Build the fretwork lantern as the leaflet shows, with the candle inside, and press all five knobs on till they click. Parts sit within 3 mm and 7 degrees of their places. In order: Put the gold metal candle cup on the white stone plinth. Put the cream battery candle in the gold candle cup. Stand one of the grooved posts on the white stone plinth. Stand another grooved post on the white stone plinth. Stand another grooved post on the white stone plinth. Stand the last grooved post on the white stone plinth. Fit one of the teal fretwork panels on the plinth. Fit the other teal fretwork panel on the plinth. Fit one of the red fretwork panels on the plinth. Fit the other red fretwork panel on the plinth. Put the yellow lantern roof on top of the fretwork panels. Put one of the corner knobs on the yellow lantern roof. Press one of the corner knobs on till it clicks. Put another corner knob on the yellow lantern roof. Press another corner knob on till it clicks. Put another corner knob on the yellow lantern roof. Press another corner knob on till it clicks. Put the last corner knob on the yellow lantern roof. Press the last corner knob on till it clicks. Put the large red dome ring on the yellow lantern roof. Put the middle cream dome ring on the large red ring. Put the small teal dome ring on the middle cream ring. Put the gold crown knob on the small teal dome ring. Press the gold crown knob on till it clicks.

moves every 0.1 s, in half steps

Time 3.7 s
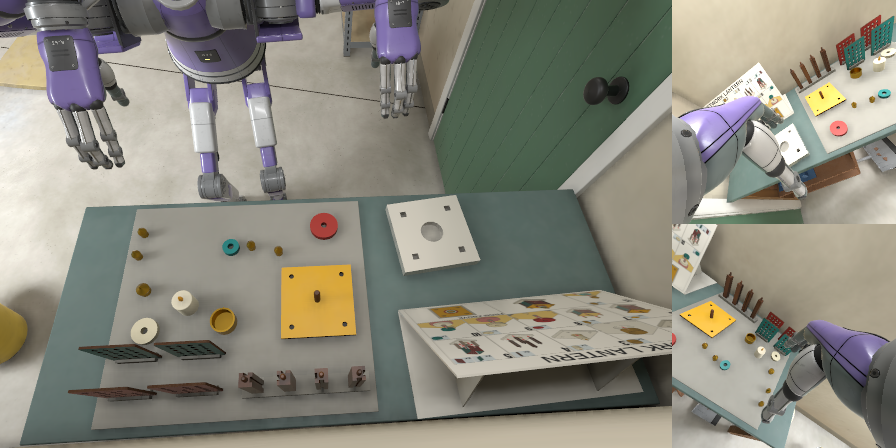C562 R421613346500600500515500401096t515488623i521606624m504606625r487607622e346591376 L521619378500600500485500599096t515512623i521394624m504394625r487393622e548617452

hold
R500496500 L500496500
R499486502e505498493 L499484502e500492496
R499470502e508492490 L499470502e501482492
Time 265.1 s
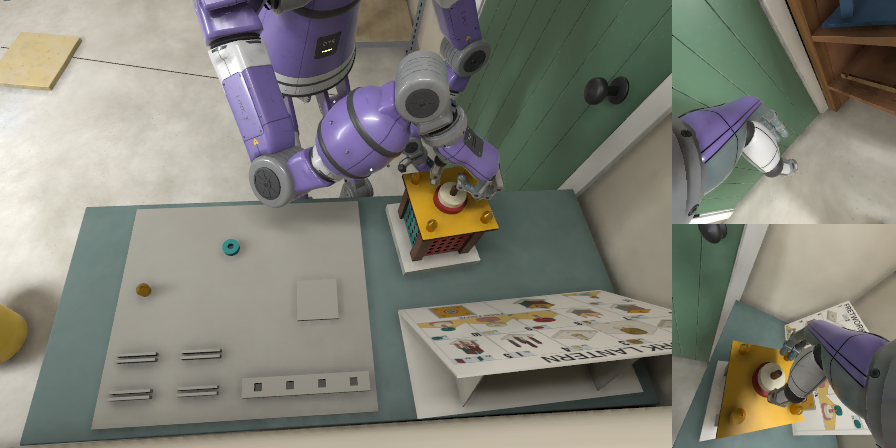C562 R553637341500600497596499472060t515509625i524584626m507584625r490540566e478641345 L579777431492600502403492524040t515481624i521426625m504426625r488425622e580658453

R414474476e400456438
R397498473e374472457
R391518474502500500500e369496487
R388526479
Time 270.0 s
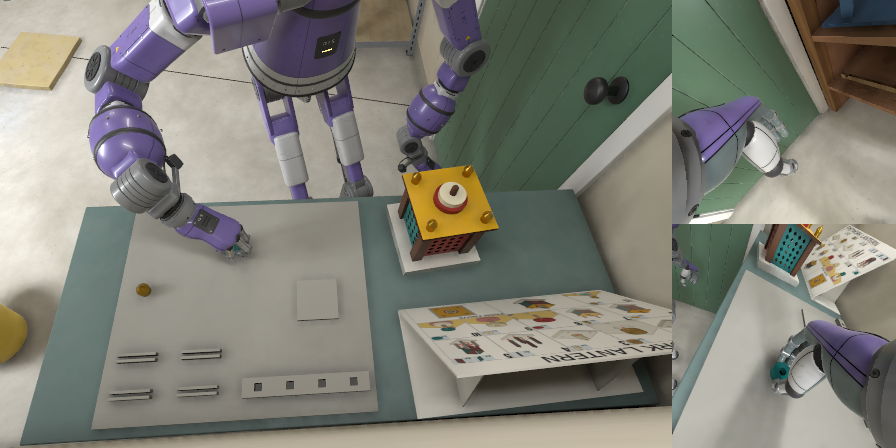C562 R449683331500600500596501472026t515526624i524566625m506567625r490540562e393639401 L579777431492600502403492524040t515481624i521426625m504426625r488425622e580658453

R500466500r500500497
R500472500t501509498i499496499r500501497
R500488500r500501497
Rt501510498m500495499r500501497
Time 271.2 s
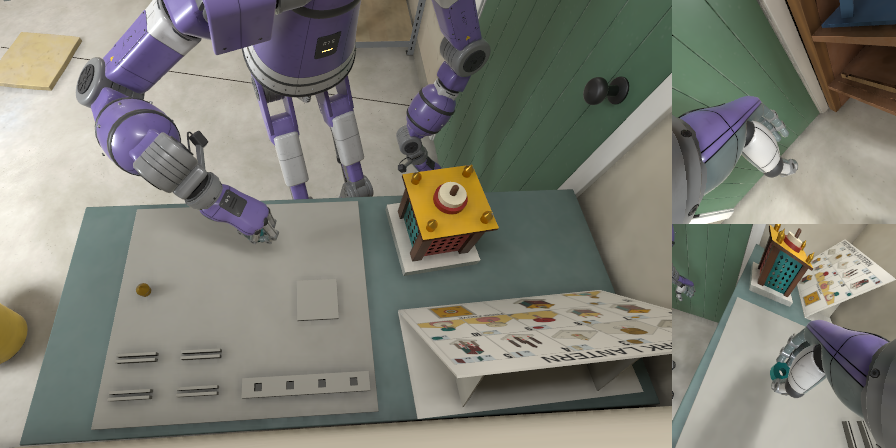C562 R466668333499600500596501472026t516526624i524566625m506567625r490543556e394638389 L579776431492600502403492524040t515481624i521426625m504426625r488425622e580658453

R602450511e529504409
R602450511e547510403
R602452511e565518402
R604452510e583524404
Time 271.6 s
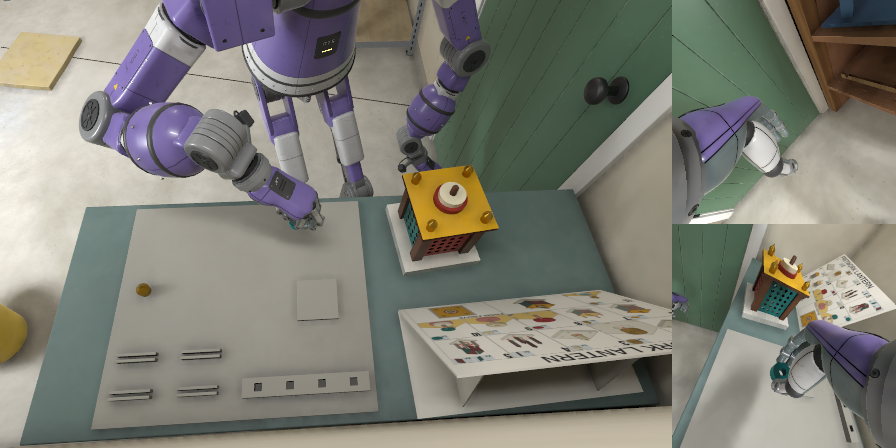C562 R487658336499600500596501473026t516526624i524566625m506567625r490543556e403639369 L578776431492600502403492524040t515481624i521426625m504426625r488425622e580658453

R604452510e603528411
R604450510e617522418
R604452510e626516427
R604454510500500498500
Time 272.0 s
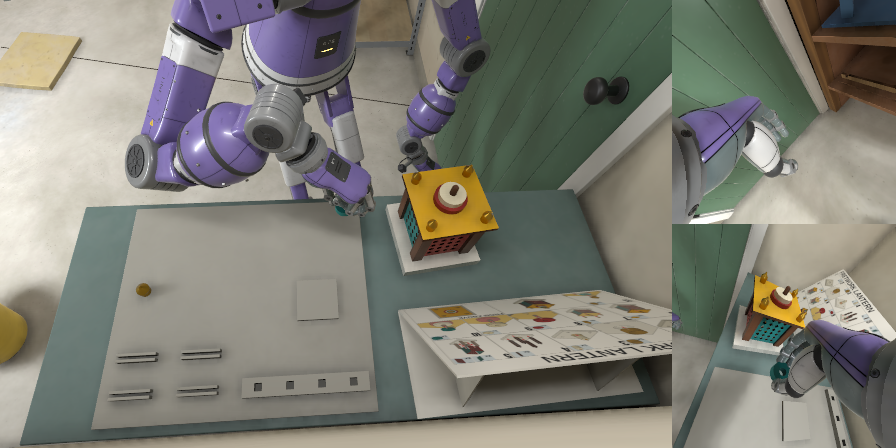C562 R509648338500600500596500473026t516526624i524566625m506567625r490543556e427644351 L579776431492600502403492524040t515481624i521426625m504426625r488425622e580658453

R604456512
R604456512e612472446
R604458512e605460451
R604460510500500498500
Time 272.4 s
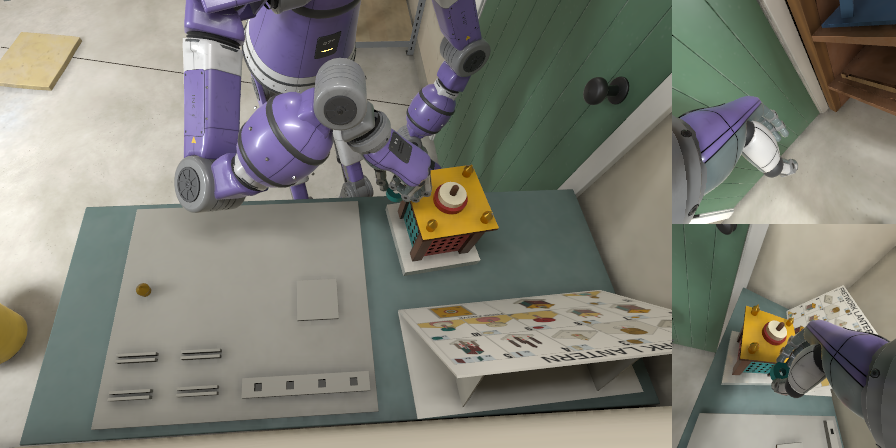C562 R531639340500600500596500473026t516526624i524566625m506567625r490543556e452639339 L579776431492600502403492524040t515481624i521426625m504426625r488425622e580658453

R600466511
R594472510
R575486508
R554502506e535488499
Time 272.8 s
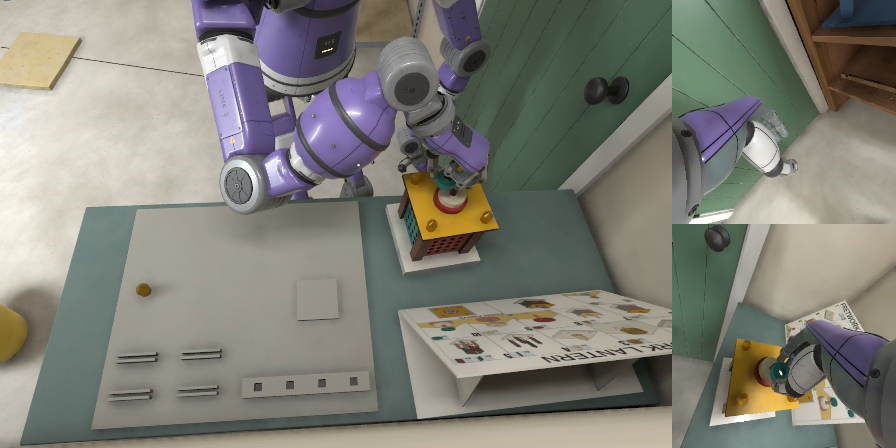C562 R550633342500600500596500473026t516526624i524566625m506567625r490543556e471633337 L579777431492600502403492524040t515481624i521426625m504426625r488425622e580658453

R529510503e510492498
R510506500
hold
Rt500511497
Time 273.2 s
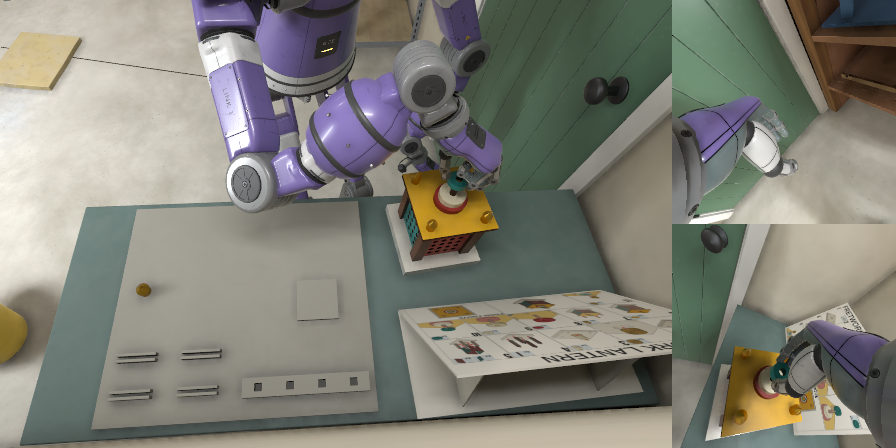C562 R554635343501600500596499473026t516526624i524566625m506567625r490543556e473632337 L579777431492600502403492524040t515481624i521426625m504426625r488425622e580658453

hold
R499502496500500498500
R501506494
R501508494
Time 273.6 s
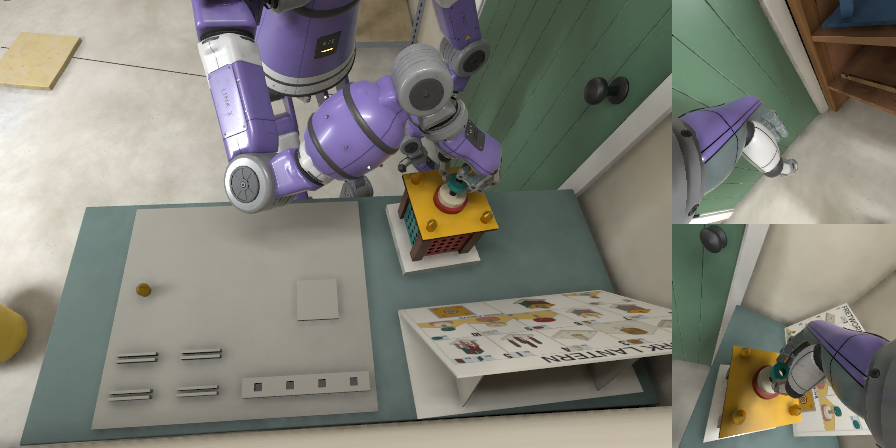C562 R554635342501600500596499473025t515526624i524566625m506567625r490543556e472633337 L578777431492600502403492524040t515481624i521426625m504426625r488425622e580658453

hold
R500506498
R500506500
R500506500
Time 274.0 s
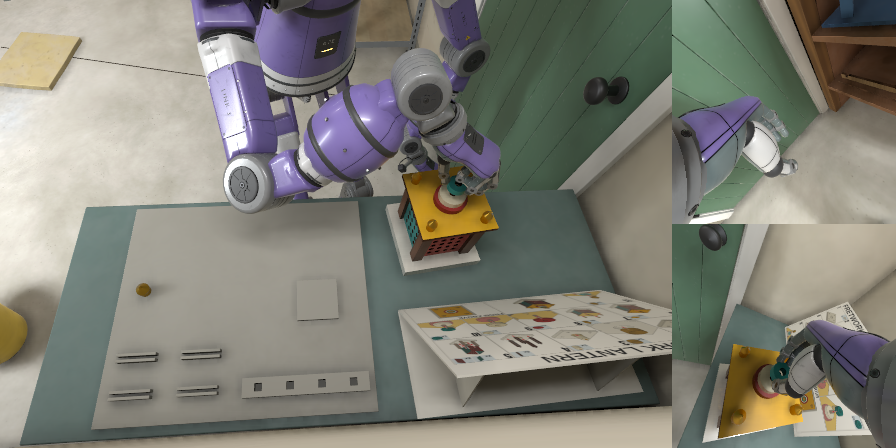C562 R555636342501600500596499473025t515526624i524566625m506567625r490543556e472633337 L579777431492600502403492524040t515481624i521426625m504426625r488425622e580658453

R500504500
R500508500
R500510500
R500510500
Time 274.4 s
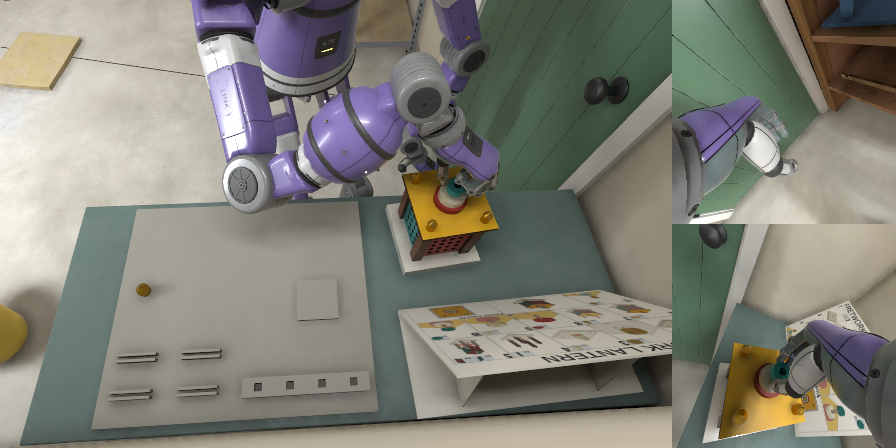C562 R555638342501600500596498473026t515526624i524566625m506567625r490543556e471634338 L579777431492600502403492524040t515481624i521426625m504426625r488425622e580658453

R500510500
R500512500
R500512500
R500512500
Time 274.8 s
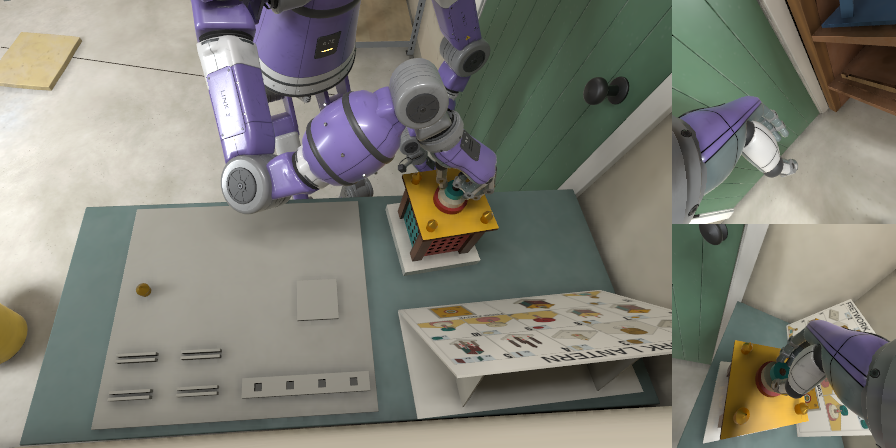C562 R555640342501600500596499473026t515526624i524566625m506567625r490543556e470635338 L579776431492600502403492524040t515481624i521426625m504426625r488425622e580658453

R500510500
R500508500
hold
hold
Rt499509498
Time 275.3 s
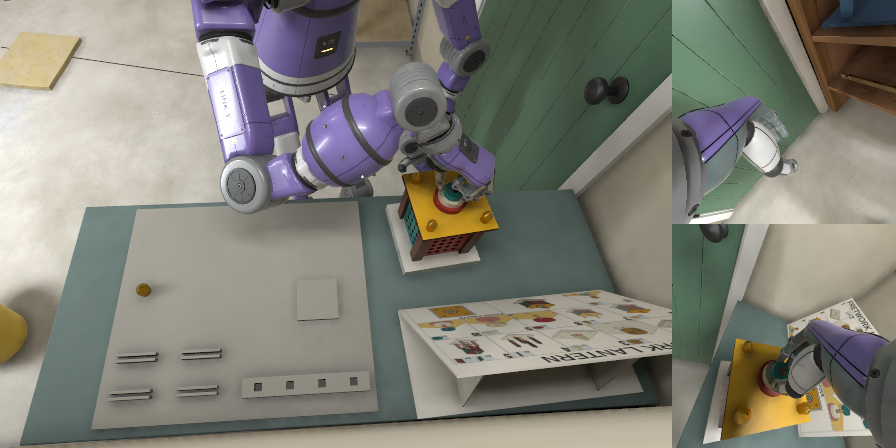C562 R555642342502600500596498473025t515526624i524566625m506567625r490543556e470636339 L579776431492600502403492524040t515481624i521426625m504426625r488425622e580658453

Rt500504499i500498499m500497499
Rt500499500i500501500m500501500
hold
R500500500t500499500i500502500m500502500
Rt500498500i500503500m500502500
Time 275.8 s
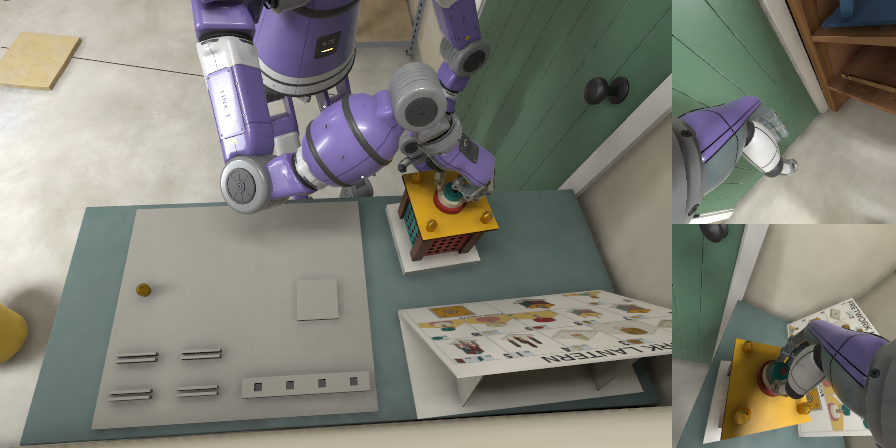C562 R554642342501600500596499473029t515524624i524567625m506568625r490543556e470636339 L579777431492600502403492524040t515481624i521426625m504426625r488425622e580658453

Rt500496500i500504500m500504500
Rt500492500i500509500m500508500r500498504
Rt500494500r500499505
Rr500499505
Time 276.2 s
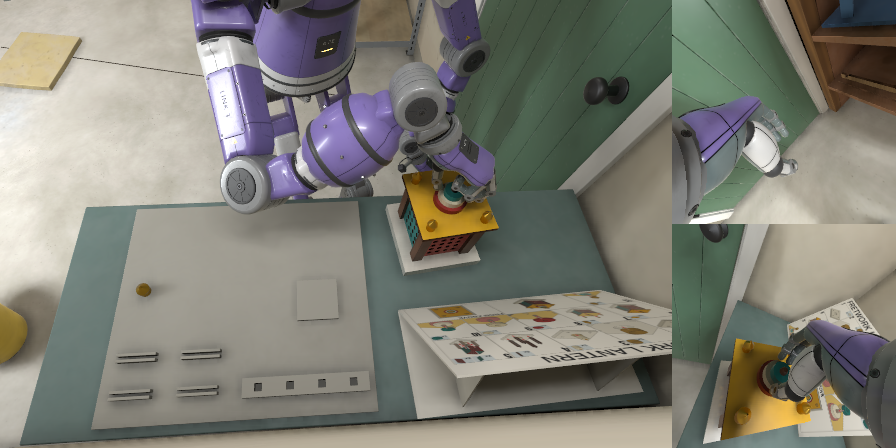C562 R555642342501600500596499473043t515517624i524576625m506576625r490541559e470636339 L579777431492600502403492524040t515481624i521426625m504426625r488425622e580658453

Rr500499506
Rr500499505
Rr500499504
hold
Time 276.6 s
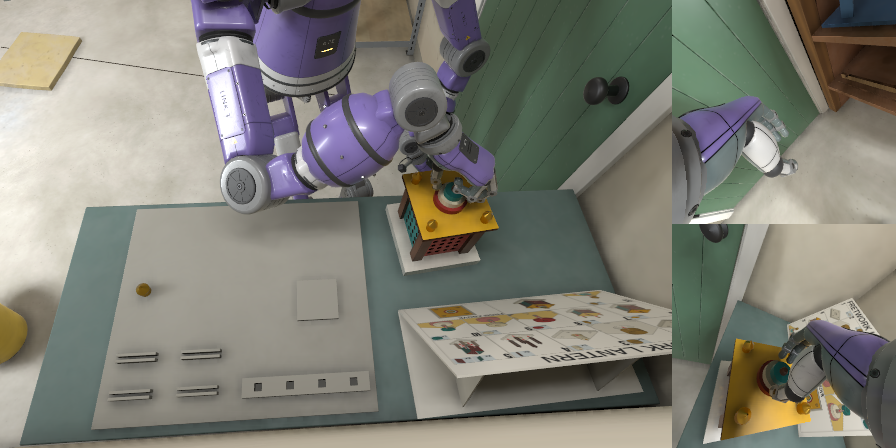C562 R555642342501600500596499473046t515516624i524577625m506577625r490540566e470636339 L579776431492600502403492524040t515481624i521426625m504426625r488425622e580658453

hold
Re505506505
Re516526521
Re530542541
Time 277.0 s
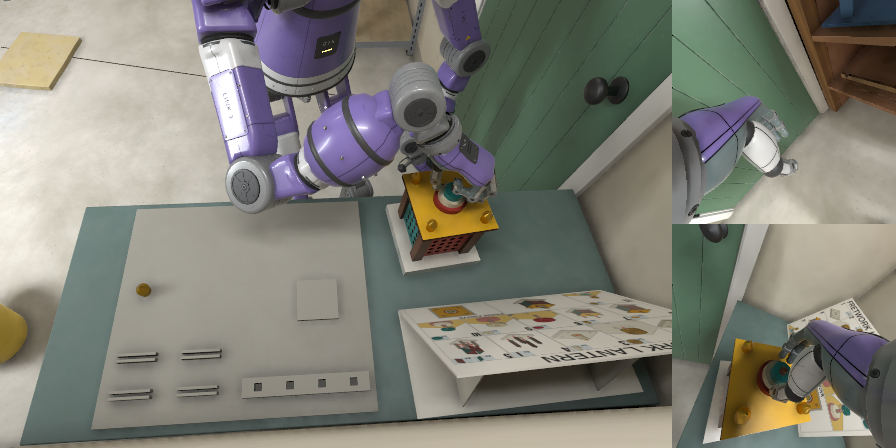C562 R554642342502600500596498473046t515516624i524577625m506577625r490540566e471638340 L578777431492600502403492524040t515481624i521426625m504426625r488425622e580658453

Re539544552
Re539540554
hold
Re511510514
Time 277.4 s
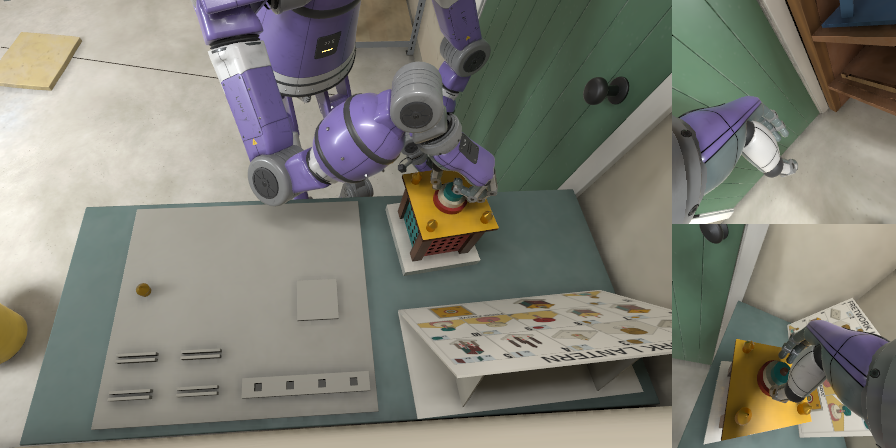C562 R555642342502600500596498473046t515516624i524577625m506577625r490540566e478646350 L579777431492600502403492524040t515481624i521426625m504426625r488425622e580658453

hold
hold
hold
R498474500e499476476
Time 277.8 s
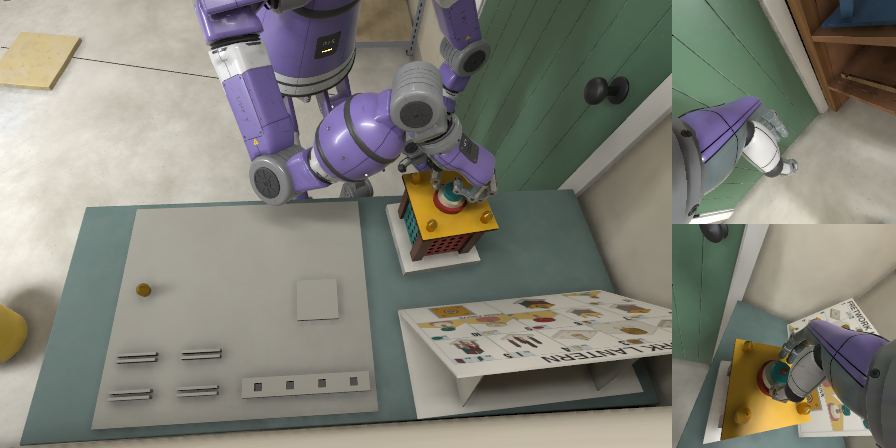C562 R555641342501600500596499473046t515516624i524577625m506577625r490540566e478646350 L578777431492600502403492524040t515481624i521426625m504426625r488425622e580658453

R491450498500502500500e492452451
R457450488500504500500e455448437
R419470481500506500500e411458440
R393490476500508500500e374464449
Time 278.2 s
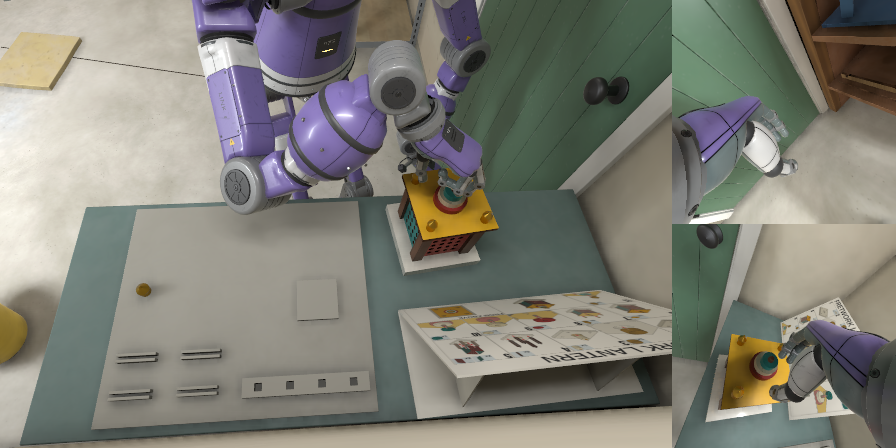C562 R543633339502600499595498469046t515516624i524577625m506577625r490540566e469637339 L579777431492600502403492524040t515481624i521426625m504426625r488425622e580658453

R389504475502508500500e366474471
R389514475502506502500e369492497
R389518475502506502500
R391522476500508502500
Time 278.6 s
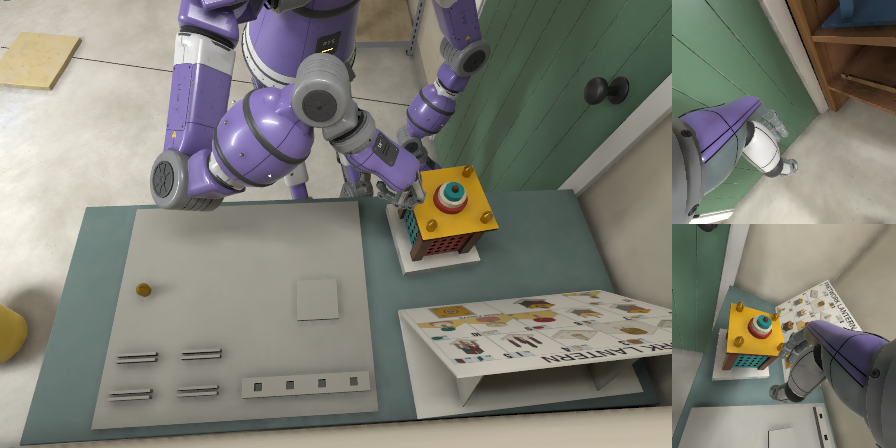C562 R520636334502600500593498464046t515516624i524577625m506577625r490540566e442634337 L579777431492600502403492524040t515481624i521426625m504426625r488425622e580658453

R391524474500508502500
R389524475500508502500
R389524475500508500500
R390526477500506500500
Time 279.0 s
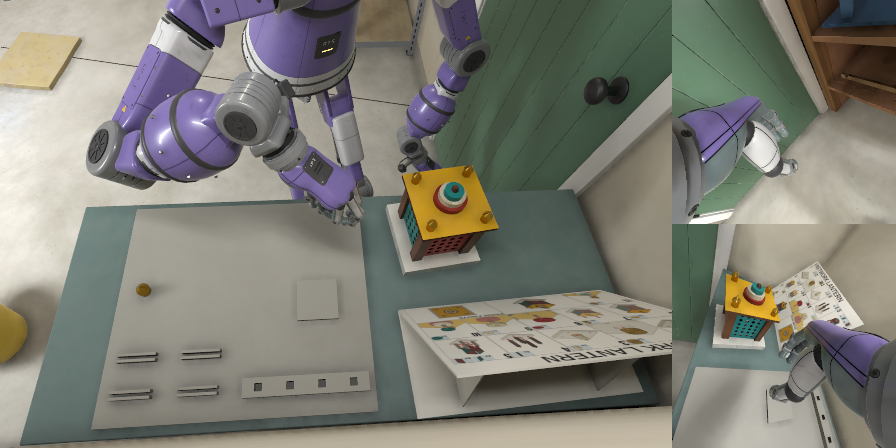C562 R497641329502600499591498459046t515516624i524577625m506577625r490540566e415632348 L579777431492600502403492524040t515481624i521426625m504426625r488425622e580658453

R391528476500506502500e387462581
R395528475500508502500e408468585
R397530475500508502500e433490586
R397530475500508502500e458514588
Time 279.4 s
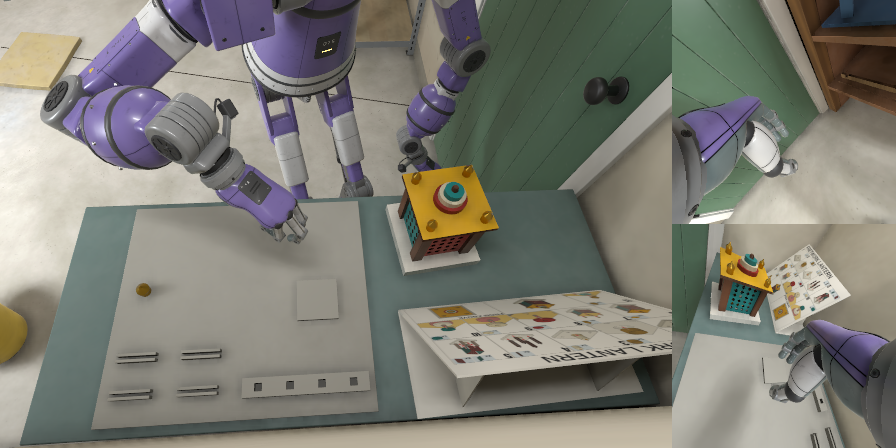C562 R476646324501600499589499455046t515516624i524577625m506577625r490540566e395626366 L578777431492600502403492524040t515481624i521426625m504426625r488425622e580658453

R395530475500508502500e478532586
R391532474500508502500e489534580
R390536477502508502500e495532570
R391536476502508502500
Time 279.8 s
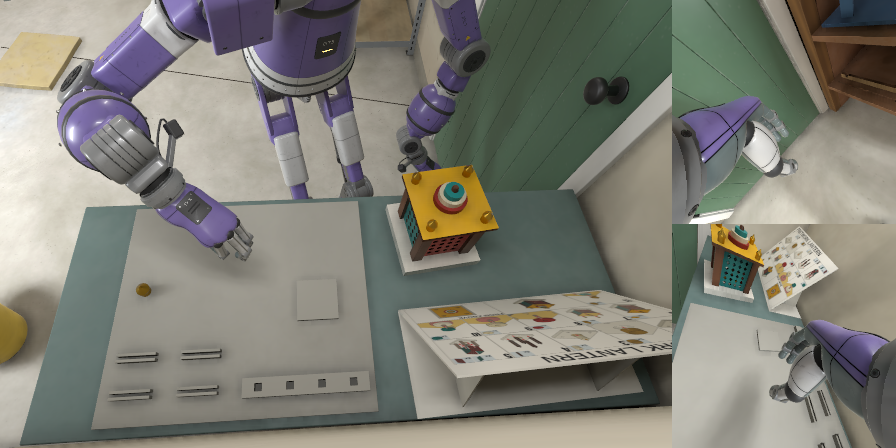C562 R453653319502600500587498450046t515516624i524577625m506577625r490540566e392633383 L578777431492600502403492524040t515481624i521426625m504426625r488425622e580658453

R392536476500508502500
R393538476501508504500
R393538476500508502500
R395540475500508502500
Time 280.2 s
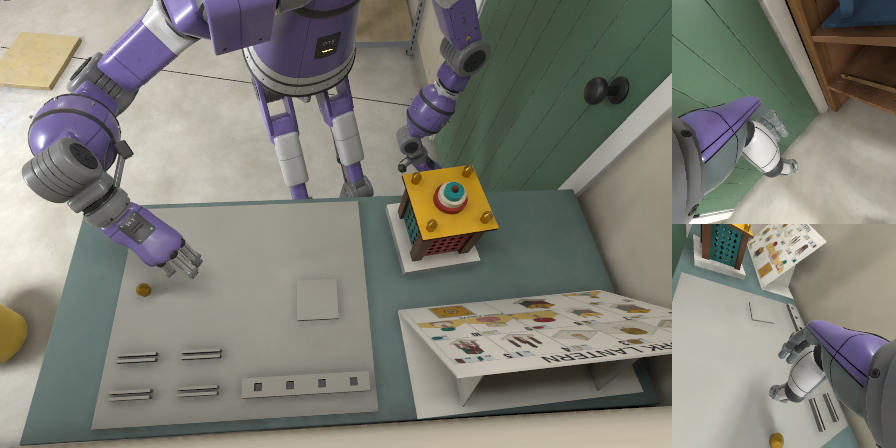C562 R431660313501600499584499446046t515516624i524577625m506577625r490540566e392635391 L579776431492600502403492524040t515481624i521426625m504426625r488425622e581658453

R396544477500508502500
R404546480500508502500
R419544481500508502500
R438542485
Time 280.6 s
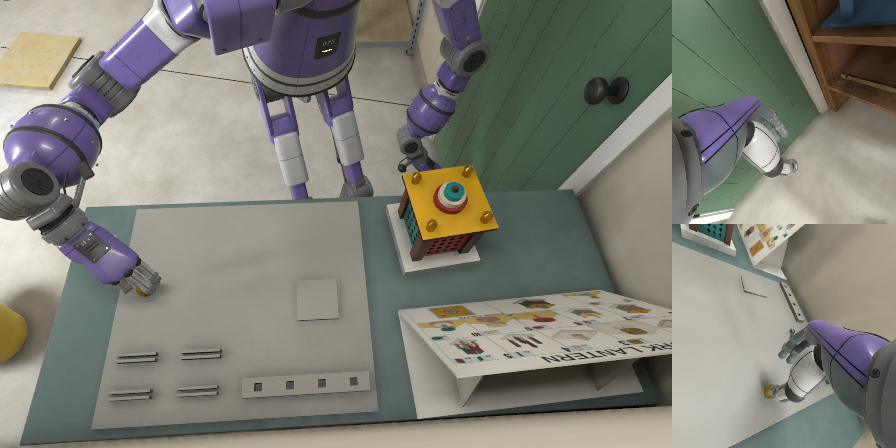C562 R412669309501600500581499441046t515516624i524577625m506577625r490540566e392636393 L579776431492600502403492524040t515481624i521426625m504426625r488425622e581658453

R459538490
R481524496
R494510499
hold
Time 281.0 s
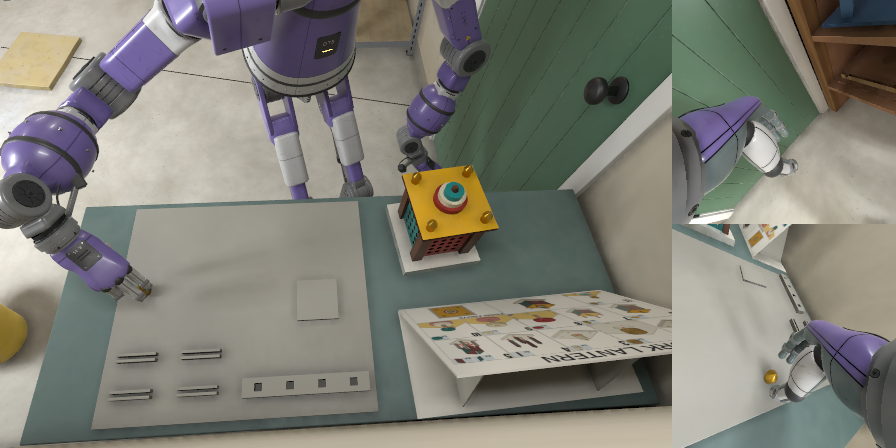C562 R408673308500600500581500441046t515516624i524577625m506577625r490540566e392636392 L579776431492600502403492524040t515481624i521426625m504426625r488425622e581658453

hold
R504516497t500505500i500495500m500495500
R507532495t500504500i500498500m500498500
R507540497502500500500t500501500i500498500m500498500
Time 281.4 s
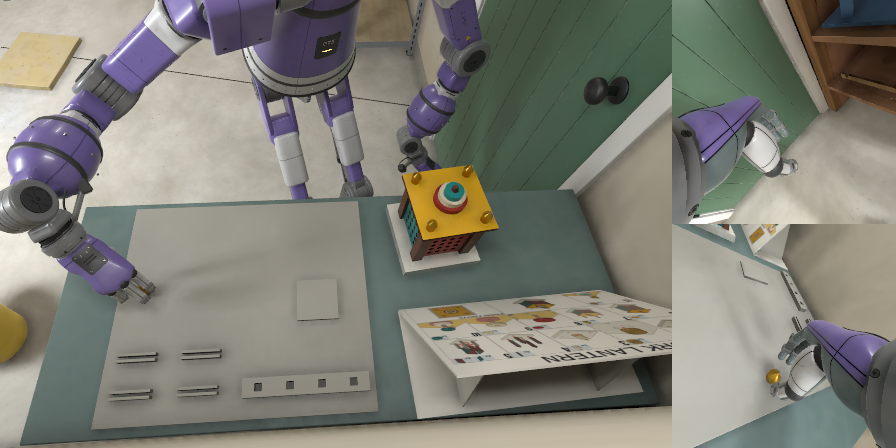C562 R409678308500600500581500441040t515520624i524574625m506574625r490540566e393637392 L579777431492600502403492524040t515481624i521426625m504426625r488425622e581658453

R504540497t500501500i500499500m500499500
R502534500t500505499i500497499m500497499r500500499
R500524500t500501500i500499500m500499500r500501500
R500512500t500504500i500498500m500498500r500500499
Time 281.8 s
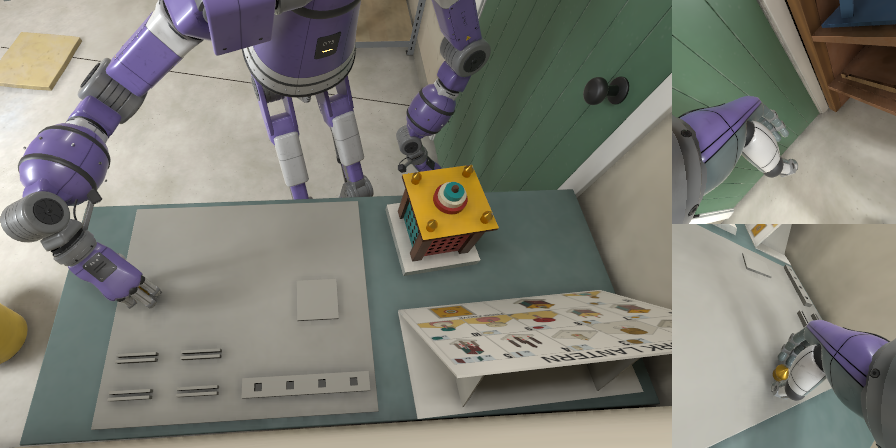C562 R409684308500600500581500441036t515522624i524572625m506573625r490541566e394639392 L579776431492600502403492524040t515481624i521426625m504426625r488425622e581658453

Rt500499500i500500501m501500500r500500501
Rt500499500
hold
Rt500502500i500496499m500498500
Rt500504500i500493499m500496500
Ri500494500m500496501
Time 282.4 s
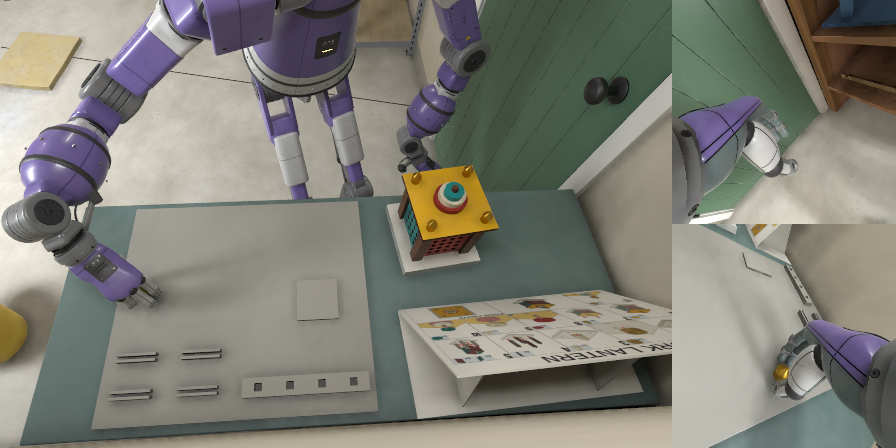C562 R409684308500600500581500441031t515523624i524568625m507570625r490540566e394639392 L579777431492600502403492524040t515481624i521426625m504426625r488425622e581658453

Rt500503500i500496500m500496500
Rt500503500i500496500m500495500
Ri500495500m500494500
Rt500503500m500495500
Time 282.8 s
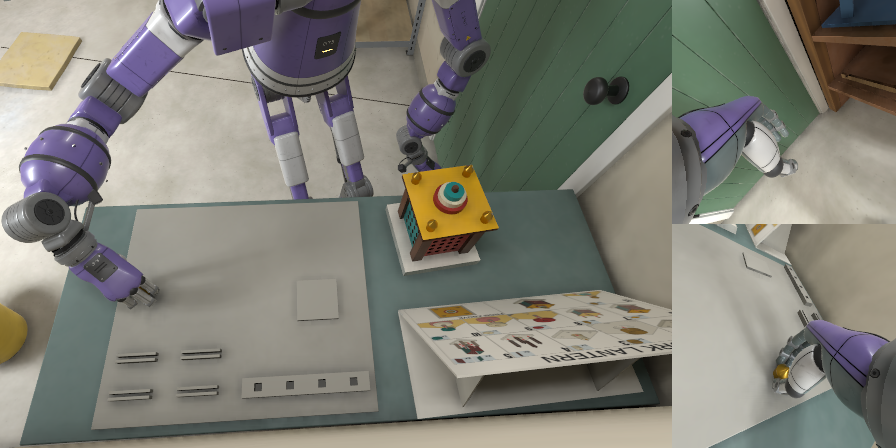C562 R409684308500600500581500441021t515527624i524563625m507564625r490540566e394639392 L579777431492600502403492524040t515481624i521426625m504426625r488425622e581658453

Rt500503500i500495500m500495500
Rt500499500i500495500m500494500
Ri500497500m499500500
Rt500505499i499499499m499499499r500500499
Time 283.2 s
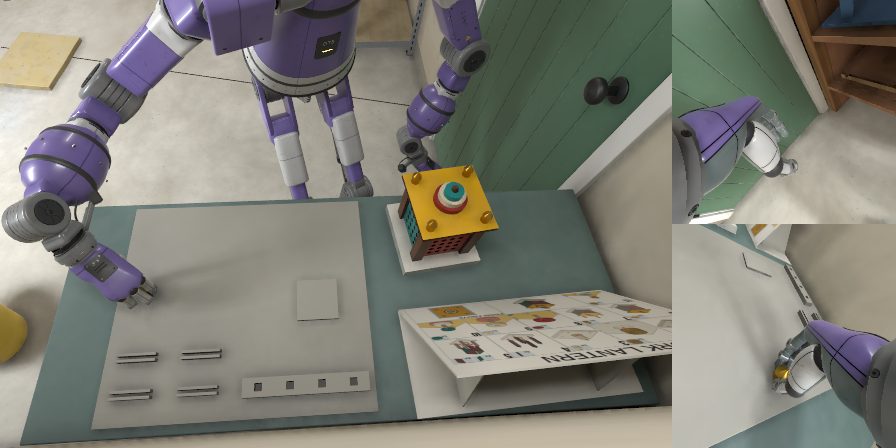C562 R409684308500600500581500441018t515526624i524558626m507560626r490540566e394639392 L579777431492600502403492524040t515481624i521426625m504426625r488425622e581658453

Rt501511498i499499499m500498498r500500497
Rt501512498i499498499m500496498
R500494500t501507498r500500497
R500486500i499496499r500500497
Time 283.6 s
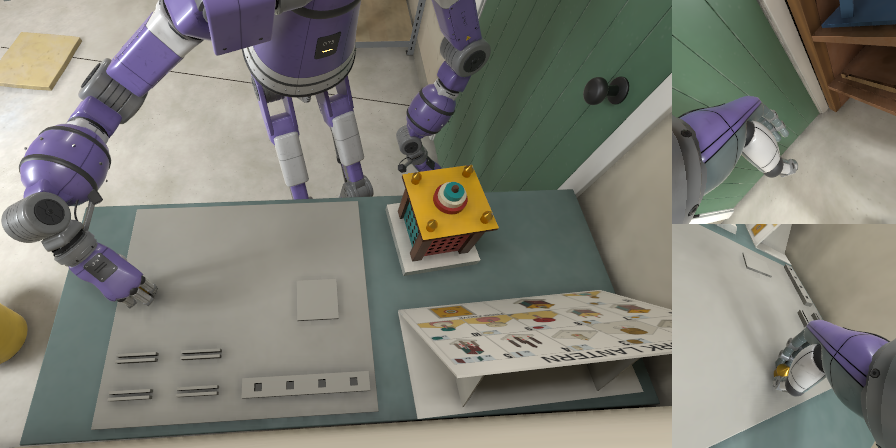C562 R409684308500600500581500441015t515530624i523559625m506561625r490540563e394639392 L579777431492600502403492524040t515481624i521426625m504426625r488425622e581658453

R500474500t500506499r500500497
R500466500r500500497
R500476500
R500490500t500507498i500497499r500501497
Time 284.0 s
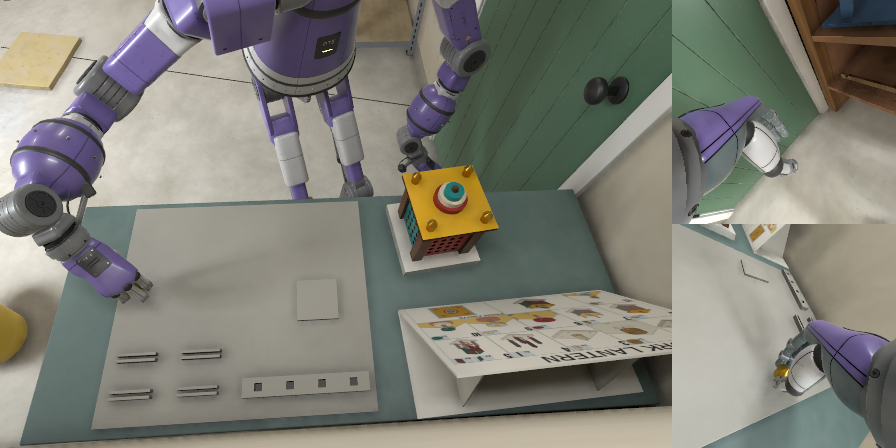C562 R409678308500600500581500441015t515529624i523559625m506560625r490540559e393638392 L579776431492600502403492524040t515481624i521426625m504426625r488425622e581658453

hold
hold
R515482503r500501499
R536464507
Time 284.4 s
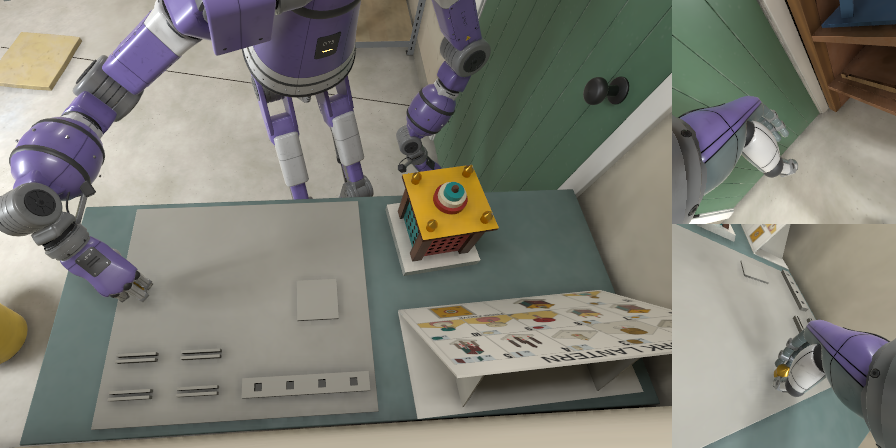C562 R410677308500600500581500441015t515530624i524558625m506560625r490542557e393637392 L578777431492600502403492524040t515481624i521426625m504426625r488425622e581658453

R564456514500498500500
R583460521500496500500
R596464524500496498500
R600468523500496498500t501509498i499496499m500495498r500501499
